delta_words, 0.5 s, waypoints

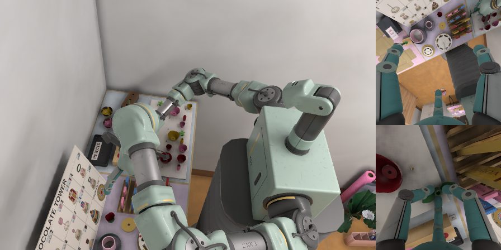R -43 1258 738, 1 98 -20, -84 -10 -54, 19, tips 0 -18 147, 15 9 147, -15 9 146. L -49 771 418, 0 100 0, 4 0 100, 142, tips 0 82 147, 71 -41 147, -71 -41 147. Base. Camera 1291, 9 78 62, 99 -11 0

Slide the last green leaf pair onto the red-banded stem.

R down 3 tipaway 0 close 5t500505500i496498500m503498500 L right 0 B500500500
